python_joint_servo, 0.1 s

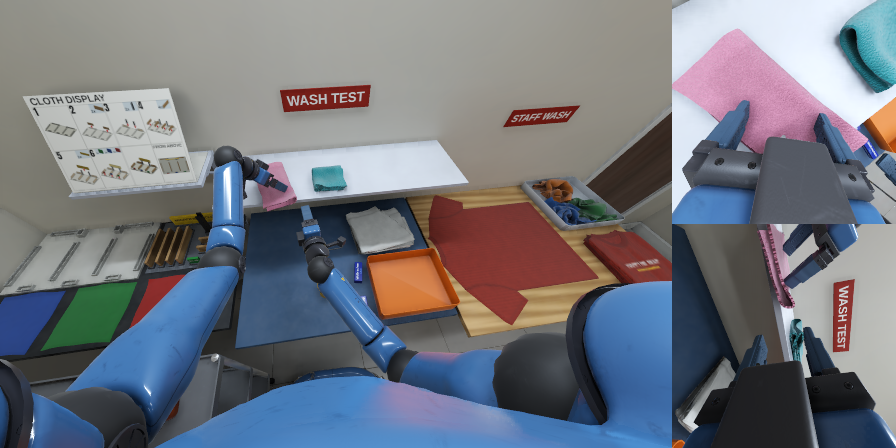R joints -35 4 101 -52 -33 -40, 609 40 1171, 98 16 -10, 10 2 99, 54. L joints 3 48 63 24 -84 -41, 779 159 1184, 43 -38 -82, -67 -75 0, 94. Torso joints 842. Base. Head -6 52. Camera 104 -8 1761, 61 -7 -79, -11 -99 0
right.servo_j([-0.613, 0.076, 1.758, -0.913, -0.576, -0.701])
right.gripper.move(0.054)
left.servo_j([0.047, 0.833, 1.095, 0.416, -1.468, -0.722])
left.gripper.move(0.094)
torso.move(0.842)
base.move(0.000, 0.000, 0.000)
head.move(-0.106, 0.906)

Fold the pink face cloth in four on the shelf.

right.servo_j([-0.612, 0.078, 1.756, -0.911, -0.576, -0.702])
left.servo_j([0.066, 0.864, 1.024, 0.484, -1.504, -0.877])
left.gripper.move(0.093)
head.move(-0.105, 0.908)
